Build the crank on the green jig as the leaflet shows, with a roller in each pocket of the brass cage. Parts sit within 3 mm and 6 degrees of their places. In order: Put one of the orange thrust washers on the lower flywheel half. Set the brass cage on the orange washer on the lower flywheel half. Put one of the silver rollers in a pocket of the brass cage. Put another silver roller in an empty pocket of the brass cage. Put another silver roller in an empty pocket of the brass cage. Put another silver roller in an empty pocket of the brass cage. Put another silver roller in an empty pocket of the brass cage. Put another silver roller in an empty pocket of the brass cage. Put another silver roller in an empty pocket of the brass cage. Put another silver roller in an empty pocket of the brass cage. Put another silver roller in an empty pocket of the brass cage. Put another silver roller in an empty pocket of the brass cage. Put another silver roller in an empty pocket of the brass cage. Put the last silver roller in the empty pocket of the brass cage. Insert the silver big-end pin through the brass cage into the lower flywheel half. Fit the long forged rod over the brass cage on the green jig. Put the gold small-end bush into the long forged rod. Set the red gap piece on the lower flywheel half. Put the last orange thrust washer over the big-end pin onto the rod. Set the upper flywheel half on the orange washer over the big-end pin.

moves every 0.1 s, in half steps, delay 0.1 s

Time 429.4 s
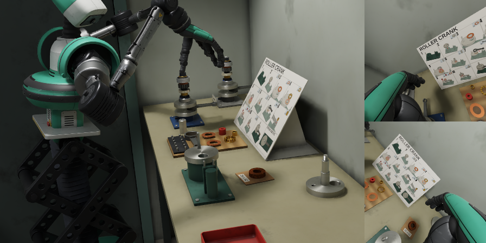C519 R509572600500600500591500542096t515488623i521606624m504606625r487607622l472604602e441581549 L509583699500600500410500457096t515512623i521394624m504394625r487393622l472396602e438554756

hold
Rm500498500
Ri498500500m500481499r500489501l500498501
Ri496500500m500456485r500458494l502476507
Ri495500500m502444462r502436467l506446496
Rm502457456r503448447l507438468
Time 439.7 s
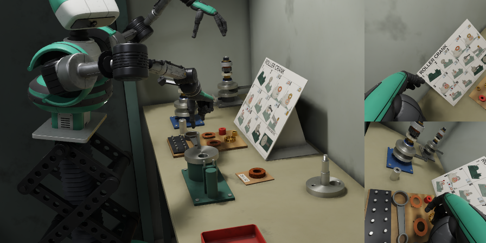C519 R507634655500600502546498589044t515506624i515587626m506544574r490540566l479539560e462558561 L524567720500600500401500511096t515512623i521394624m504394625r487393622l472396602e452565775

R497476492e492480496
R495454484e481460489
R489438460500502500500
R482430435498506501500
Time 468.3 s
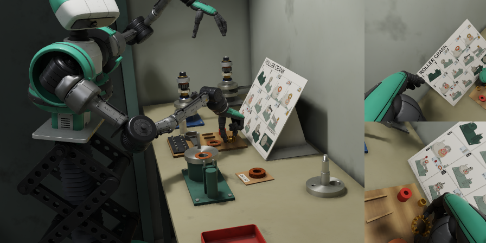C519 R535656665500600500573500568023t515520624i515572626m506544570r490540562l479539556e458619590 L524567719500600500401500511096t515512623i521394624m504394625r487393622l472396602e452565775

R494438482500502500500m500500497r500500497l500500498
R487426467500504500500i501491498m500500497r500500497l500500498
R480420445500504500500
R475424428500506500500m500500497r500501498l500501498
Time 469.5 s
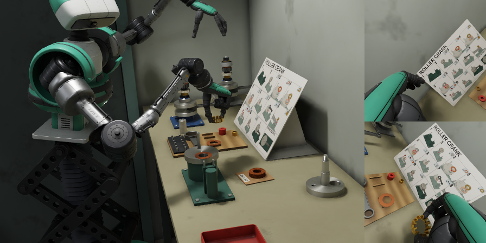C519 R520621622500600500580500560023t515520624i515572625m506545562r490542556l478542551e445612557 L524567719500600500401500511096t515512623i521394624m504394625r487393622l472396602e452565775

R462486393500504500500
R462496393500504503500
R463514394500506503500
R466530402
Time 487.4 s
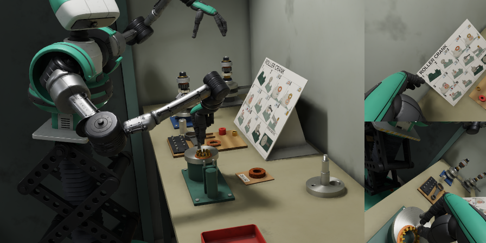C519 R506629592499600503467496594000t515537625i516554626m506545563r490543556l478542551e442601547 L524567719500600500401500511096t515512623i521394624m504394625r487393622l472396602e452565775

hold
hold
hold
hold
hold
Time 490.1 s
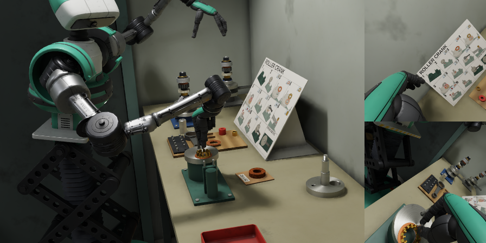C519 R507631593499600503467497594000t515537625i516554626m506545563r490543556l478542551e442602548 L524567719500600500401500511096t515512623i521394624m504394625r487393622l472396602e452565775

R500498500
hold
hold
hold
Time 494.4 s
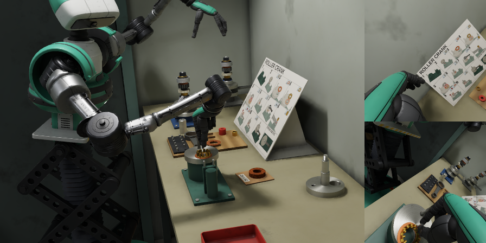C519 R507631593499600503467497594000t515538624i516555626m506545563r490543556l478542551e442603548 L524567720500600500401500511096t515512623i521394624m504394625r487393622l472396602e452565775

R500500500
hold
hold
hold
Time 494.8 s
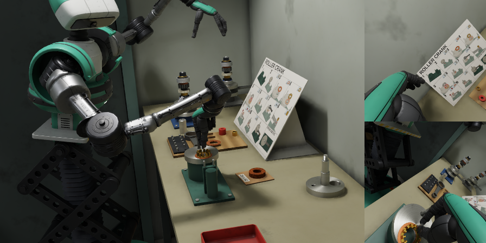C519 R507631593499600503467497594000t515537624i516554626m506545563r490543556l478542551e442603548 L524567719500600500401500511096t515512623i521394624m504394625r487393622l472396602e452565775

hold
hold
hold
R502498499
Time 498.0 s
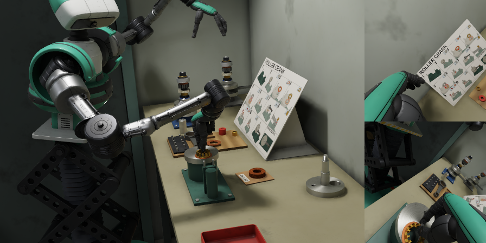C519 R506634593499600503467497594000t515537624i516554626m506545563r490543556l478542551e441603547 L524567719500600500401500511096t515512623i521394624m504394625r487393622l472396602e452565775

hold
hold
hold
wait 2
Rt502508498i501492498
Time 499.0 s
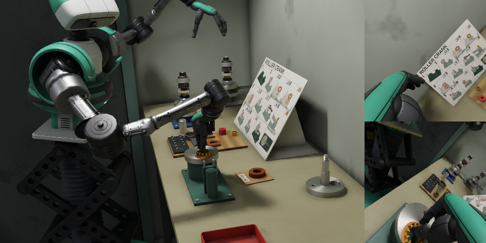C519 R506634593499600503467497594000t515535625i517553626m506545563r490543556l478542551e441603548 L524567720500600500401500511096t515512623i521394624m504394625r487393622l472396602e452565775

Rt500499500i499505500
Rt500496500i499509500m500500501r500500501l500500501
Rt500495499i498515499m500499505r500500503l501498503
Rt500497499i499509498m500498507r500499504l501498505
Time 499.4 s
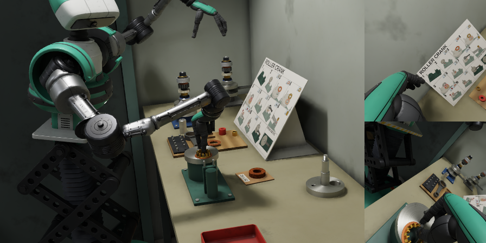C519 R506634593499600503467497594006t515531625i516560626m506545565r490542557l478541552e441603548 L524567719500600500401500511096t515512623i521394624m504394625r487393622l472396602e452565775

Rt501500500i500503499m500499504r500498507l500499503
Ri500498500m500500502r500499504l500500502
Rt500502500m500500502r500501503l500500502
R500496500t500501500i500498500r500500502
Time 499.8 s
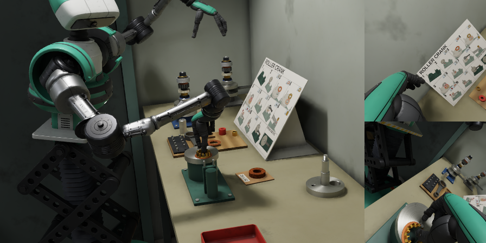C519 R506634593499600503467497594007t515531625i515563625m506543569r490541563l478540556e441603548 L524567719500600500401500511096t515512623i521394624m504394625r487393622l472396602e452565775

R497478502m500500502
R491458507m500500502l501500502
R470456526500494500500m500500502r500500502
R445468550500488500500m500500502r500500502
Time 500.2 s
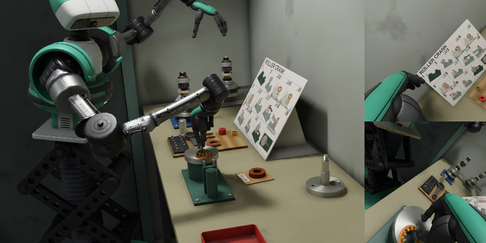C519 R504628595499600503466497594006t515532625i515562625m507543572r490541565l479540558e441602547 L524567719500600500401500511096t515512623i521394624m504394625r487393622l472396602e452565775

R431492571500486500500m500500502l500500501
R430510580500486500500l500499501
R436528588501484502500
R447536592501484502500
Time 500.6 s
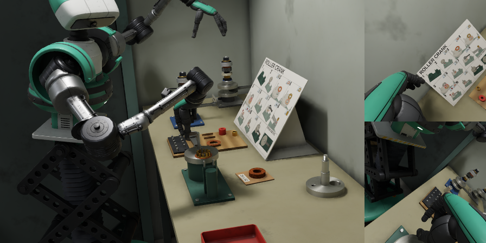C519 R490629610499600502456498590006t515532625i515562625m507543574r490541566l478539560e438606547 L524567719500600500401500511096t515512623i521394624m504394625r487393622l472396602e452565775

R460544595501484502500
R470546595501486502500
R481550596500486500500
R493554595502486499500
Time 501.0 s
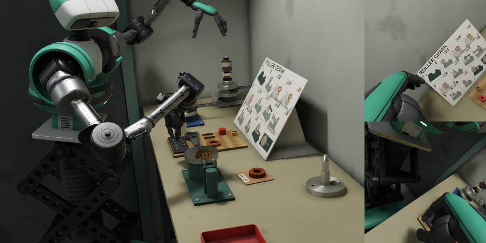C519 R484638630498600502447497585006t515532625i515562625m507543574r490541566l478539560e443613556 L524567719500600500401500511096t515512623i521394624m504394625r487393622l472396602e452565775

R503556589502486499500
R510552578502486499500
R512544557
R510536535500496500500
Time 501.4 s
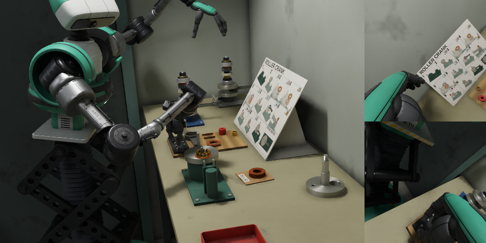C519 R485649646498600502439497579006t515532625i515562625m507543574r490541566l478539560e449618568 L524567720500600500401500511096t515512623i521394624m504394625r487393622l472396602e452565775

R505522516
R502508506
hold
hold
hold
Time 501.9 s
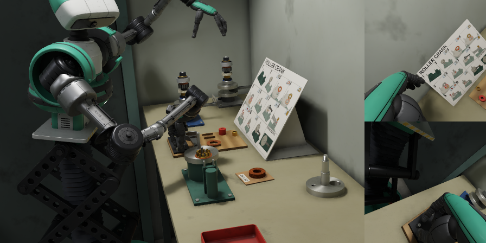C519 R486652648498600502439497579006t515532625i515562625m507543574r490541566l478539560e450619570 L524567719500600500401500511096t515512623i521394624m504394625r487393622l472396602e452565775

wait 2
R497502500
R496506501
R496510501
R498510501
R500512500
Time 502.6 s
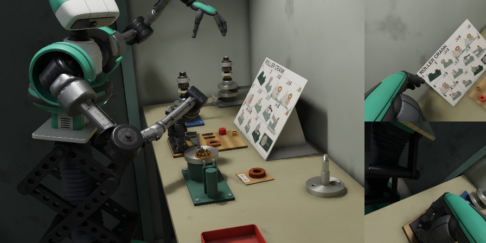C519 R486654648498600502439497579006t515532625i515562625m507543574r490541566l478539560e449619570 L524567720500600500401500511096t515512623i521394624m504394625r487393622l472396602e452565775

R500512500
R500512500
hold
R500500500
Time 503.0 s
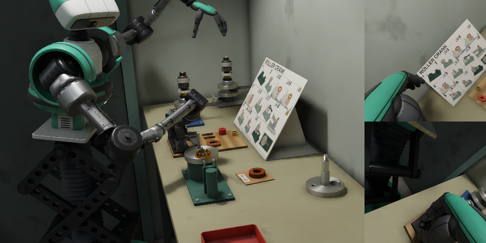C519 R486656648498600502439497579006t515532624i515562625m507543574r490541566l478539560e449620570 L524567719500600500401500511096t515512623i521394624m504394625r487393622l472396602e452565775

hold
hold
hold
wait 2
R498498501
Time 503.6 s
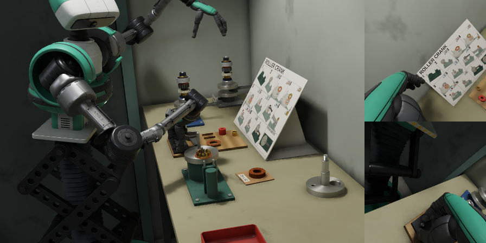C519 R485655648498600502439497579006t515532625i515562625m507543574r490541566l478539560e449620570 L524567720500600500401500511096t515512623i521394624m504394625r487393622l472396602e452565775

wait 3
Rt500505500i501496500
hold
Rt500505500i500496500
Rt500505500i500496500
Rt500505500i500496500
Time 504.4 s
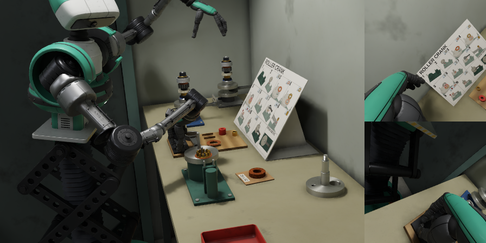C519 R485655648498600502439497579000t515537625i516558625m507543574r490541566l478539560e449620570 L524567719500600500401500511096t515512623i521394624m504394625r487393622l472396602e452565775

Rt500503500i501495500
Rt500504498i501496498r500500499
Rt500508497i501492497m500500498r500500497l501501498
R500498500t501510496m500500497
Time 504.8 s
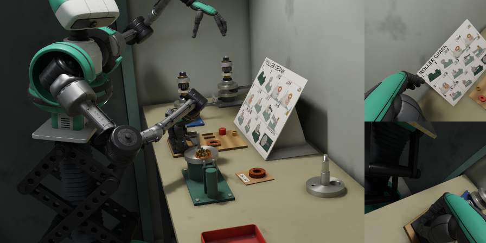C519 R485655648498600502439497579000t515538625i516556626m507543574r490541566l478539560e449620570 L524567719500600500401500511096t515512623i521394624m504394625r487393622l472396602e452565775

R500494500i501492497m500500497r500500497l501501497
R500490500m500500497r500500497
R499486498m500500497l501500498
R498478494m500500497r500500497l500500498
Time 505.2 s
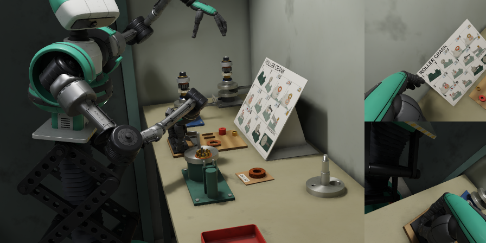C519 R486654648498600502439497579000t515539624i516556625m507543570r490541562l479540556e449619570 L524567719500600500401500511096t515512623i521394624m504394625r487393622l472396602e452565775

R496466485500502500500
R494456467500506500500m500500497r500500497l500500498
R490448439500514500500
R494448414500520500500m500500497r500501497l500501498
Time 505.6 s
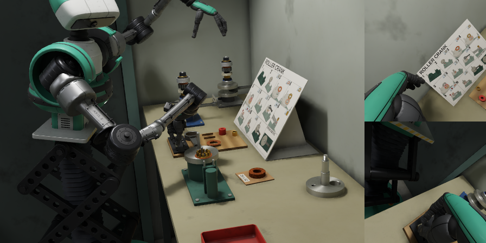C519 R485647643498600502441497581000t515539624i516556625m507543567r490541559l479540554e447617564 L524567720500600500401500511096t515512623i521394624m504394625r487393622l472396602e452565775

R497450398500524500500
R506456394500524500500m500501497l500501498
R516460391500524500500
R528464392500526503500r500501499l500501499
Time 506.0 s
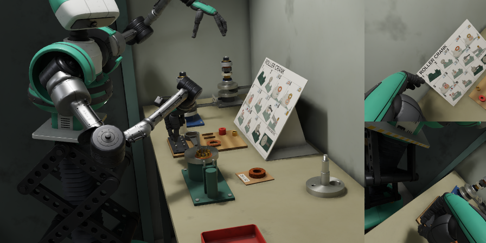C519 R485637623499600503455497589000t515539624i516556625m507544564r490541557l478541552e437611550 L524567719500600500401500511096t515512623i521394624m504394625r487393622l472396602e452565775

R539466394500526503500
R550470398498524501500
R559474400500524500500
R565480408500524500500
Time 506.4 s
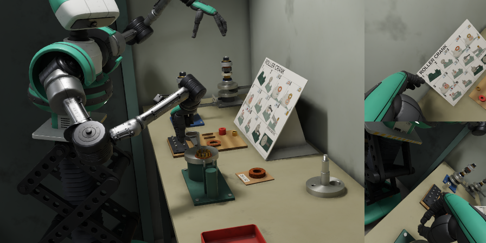C519 R493630602499600503472497596000t515539624i516556625m507544563r490542556l478542551e432605543 L524567719500600500401500511096t515512623i521394624m504394625r487393622l472396602e452565775

R566486415497522500500
R560494433497518500500
R546504451
R529508472
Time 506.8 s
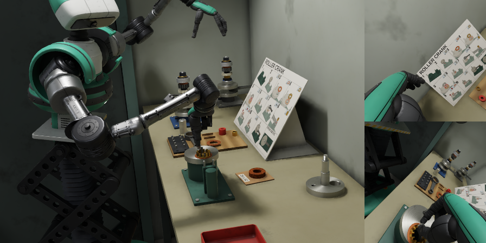C519 R505628586499600504486496599000t515539624i516556625m507544563r490542556l478542551e436602544 L524567719500600500401500511096t515512623i521394624m504394625r487393622l472396602e452565775

hold
hold
hold
hold
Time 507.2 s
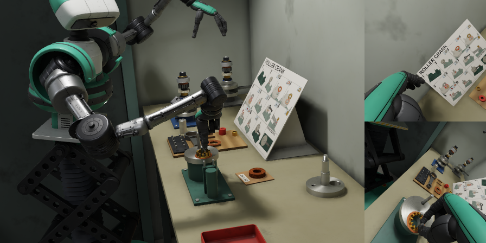C519 R508629583499600503486497599000t515539624i516556625m507544563r490542556l478542551e437602544 L524567719500600500401500511096t515512623i521394624m504394625r487393622l472396602e452565775

R500500500500502500500
hold
hold
hold
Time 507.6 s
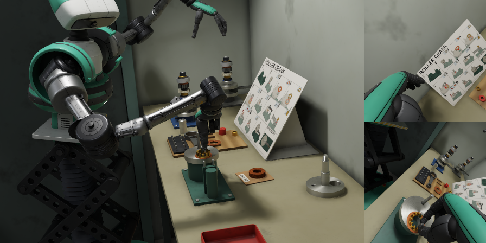C519 R508629583499600503487497599000t515539624i516556625m507544563r490542556l478542551e437602544 L524567719500600500401500511096t515512623i521394624m504394625r487393622l472396602e452565775

hold
R499500496
R499504496
R498508497
R500512500
R500512500
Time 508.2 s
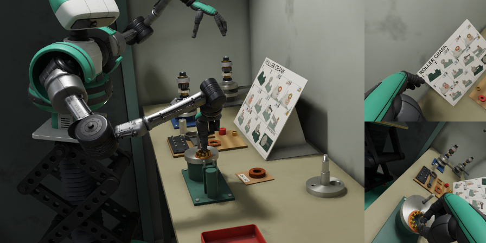C519 R508631583499600503487497599000t515539624i516556625m507544563r490542556l478542551e436603544 L524567719500600500401500511096t515512623i521394624m504394625r487393622l472396602e452565775

R500510500
R500508500
hold
R498506501
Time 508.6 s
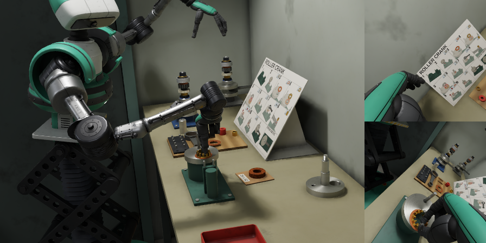C519 R508632583499600503487497599000t515539624i516556625m507544563r490542556l478542551e436603544 L524567719500600500401500511096t515512623i521394624m504394625r487393622l472396602e452565775

R498508501
R498512501
R498510501
R498508501
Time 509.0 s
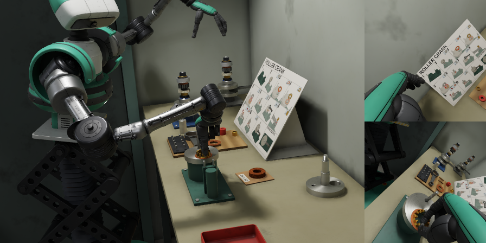C519 R508634583499600503487497599000t515539624i516556625m507544563r490542556l478542551e435604544 L524567719500600500401500511096t515512623i521394624m504394625r487393622l472396602e452565775

R500498500
hold
Rt502508498r500501499
hold
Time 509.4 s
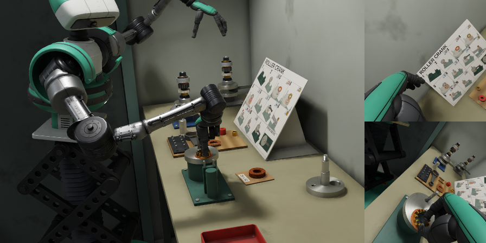C519 R508634583499600503487497599000t515539624i516556625m507544563r490542556l478542551e435604544 L524567719500600500401500511096t515512623i521394624m504394625r487393622l472396602e452565775

hold
hold
hold
Rt501507498i501494498
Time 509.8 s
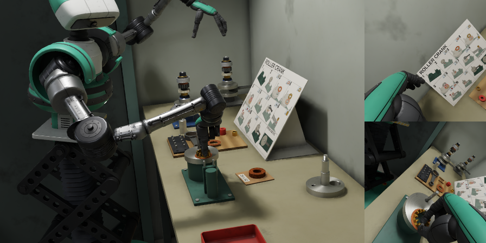C519 R508634583499600503487497599000t516538624i516556625m507544563r490543556l478542551e435604544 L524567719500600500401500511096t515512623i521394624m504394625r487393622l472396602e452565775

Rt500502499i500498499
Rt500499500i500501500
Rt500498500i500501500
Rt500498500i500502500
Rt500498500i499502500
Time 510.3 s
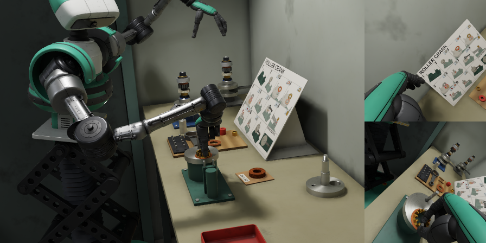C519 R508634583499600503487497599000t515536625i516558625m507544563r490543556l478542551e435604544 L524567719500600500401500511096t515512623i521394624m504394625r487393622l472396602e452565775

Rt500497500i499504500
Rt500496500m500499503r500499502l500499501
Rm500499507r500498506l501498505
Rm500500505r500499505l500499503
Rm500500503r500499503l501499505
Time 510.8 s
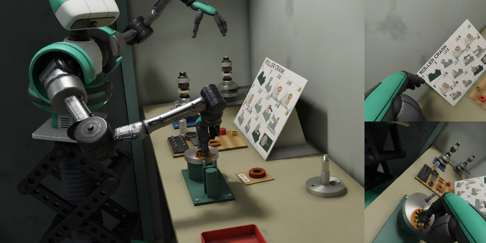C519 R508634583499600503487497599005t515532625i515562625m507543567r490541559l478540554e435604544 L524567719500600500401500511096t515512623i521394624m504394625r487393622l472396602e452565775

Rm499500502r500498504l501499504
R498496501l501499504
R497476502m500500502
R492458509500502500500m500500502r500500502
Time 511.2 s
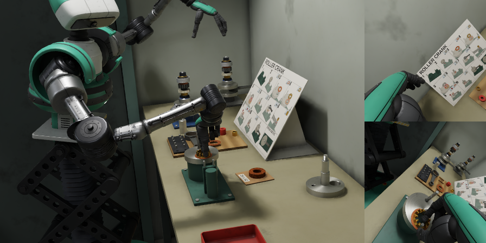C519 R508634583499600503487497599005t515532624i515562625m506543570r490539564l479539559e436603544 L524567719500600500401500511096t515512623i521394624m504394625r487393622l472396602e452565775

R476456531500514500500m500500502l500500501
R457470556500528500500m500500502
R449486571500536500500m500500502r500501501
R449500578500538500500m500500502
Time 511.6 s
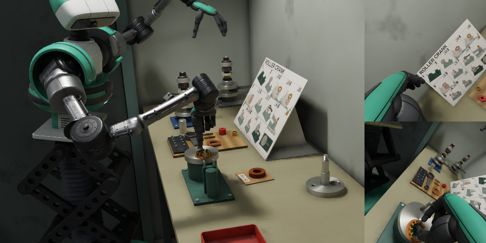C519 R502626591500600503500497600005t515532624i515562625m506543572r490540565l479539560e429602541 L524567719500600500401500511096t515512623i521394624m504394625r487393622l472396602e452565775

R454512581501540502500
R458520583503540500500
R464524584502538499500
R470526585502538499500
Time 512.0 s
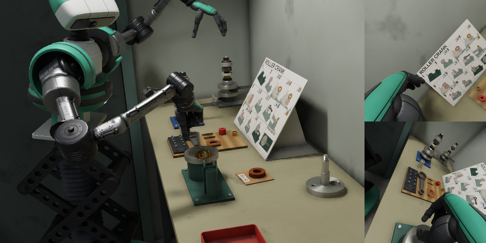C519 R493629607501600503527497596005t515532624i515562625m506543574r491540566l479539560e422603538 L524567719500600500401500511096t515512623i521394624m504394625r487393622l472396602e452565775

R476528587502538499500
R482530588503534500500
R487534594501520502500
R494538599500508500500
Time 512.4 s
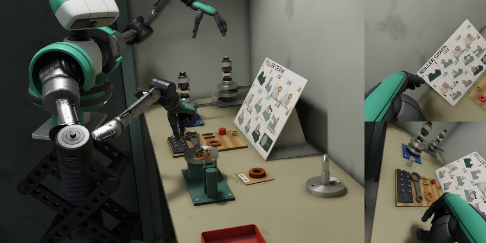C519 R489635625501600503549497587005t515532624i515562625m506543574r491540566l479539560e424611543 L524567719500600500401500511096t515512623i521394624m504394625r487393622l472396602e452565775

R500542601
R508544598
R512544590
R513542579
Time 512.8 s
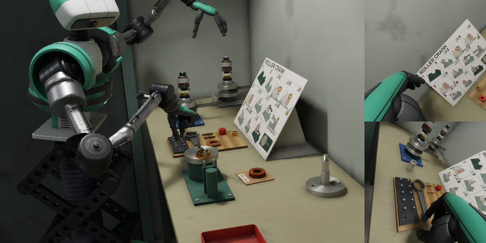C519 R489644645501600502550497586005t515532624i515562625m506543574r491540566l479539560e434621557 L524567719500600500401500511096t515512623i521394624m504394625r487393622l472396602e452565775

R512538557
R508532537
R505518516
R502508506
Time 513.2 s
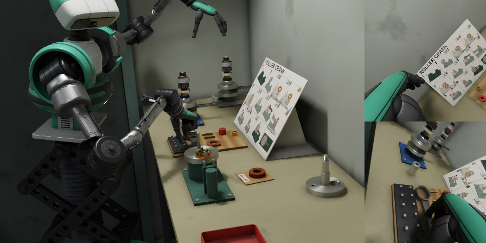C519 R492651656501600502550498586005t515532624i515562625m506543574r491540566l479539560e437625565 L524567720500600500401500511096t515512623i521394624m504394625r487393622l472396602e452565775

hold
hold
hold
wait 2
R502500499
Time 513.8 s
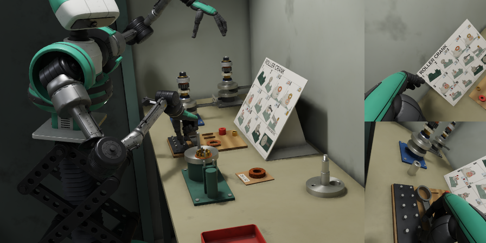C519 R492652656502600502550497586005t515532624i515562625m506543574r491540566l479539560e437625565 L524567719500600500401500511096t515512623i521394624m504394625r487393622l472396602e452565775

R502506499
R503510498
R502512499
R500512500
R498512501
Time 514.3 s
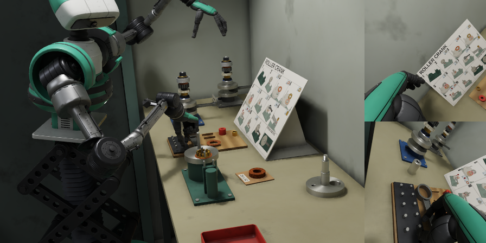C519 R492654656501600502550497586005t515532624i515562625m506543574r491540566l479539560e436626564 L524567719500600500401500511096t515512623i521394624m504394625r487393622l472396602e452565775

R500510500
R500510500
R500510500
R500500500
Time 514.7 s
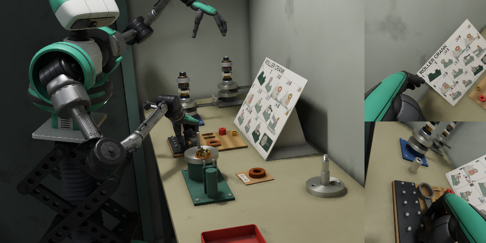C519 R492656656502600503550497586006t515532624i515562625m506543574r491540566l479539560e435626565 L524567719500600500401500511096t515512623i521394624m504394625r487393622l472396602e452565775

hold
Rt500499500
hold
Rt499500500
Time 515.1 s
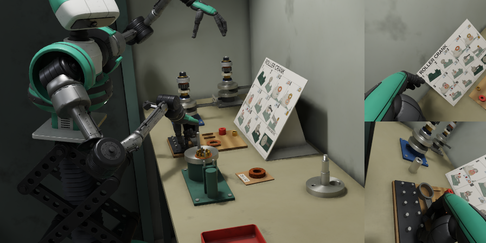C519 R492655656502600502550497586006t515532624i515562625m506543574r491540566l479539560e436626565 L524567719500600500401500511096t515512623i521394624m504394625r487393622l472396602e452565775

hold
hold
R499498498
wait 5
R500500500
R500504500
R500508500
R500500500
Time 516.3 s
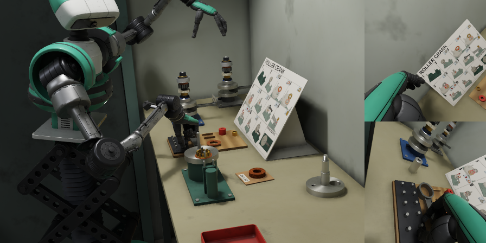C519 R492655656502600503550497586006t515531624i515562625m506543574r491540566l479539560e435626564 L524567719500600500401500511096t515512623i521394624m504394625r487393622l472396602e452565775

hold
Rt501500500
hold
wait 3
R500498500
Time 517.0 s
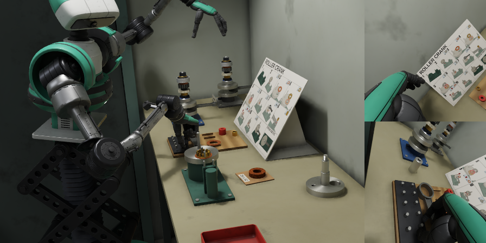C519 R492655656501600502550497586006t515532624i515562625m506543574r491540566l479539560e436626564 L524567719500600500401500511096t515512623i521394624m504394625r487393622l472396602e452565775

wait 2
Rt500505500i501496500
hold
R497500500t500505500i501496500
Rt499505500i500496500
Rt500505500i500496500
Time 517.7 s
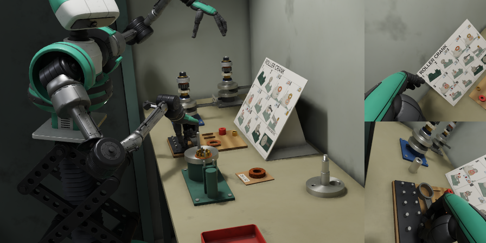C519 R492655656502600502550497586000t515537624i516558625m506543574r491540566l479539560e435626564 L524567719500600500401500511096t515512623i521394624m504394625r487393622l472396602e452565775

Rt500501500i500495500
Rt501503498i501496498
Rt501508497i501492497m500500498r500500497l500500497
R500498500t501510497m500500497l501500497
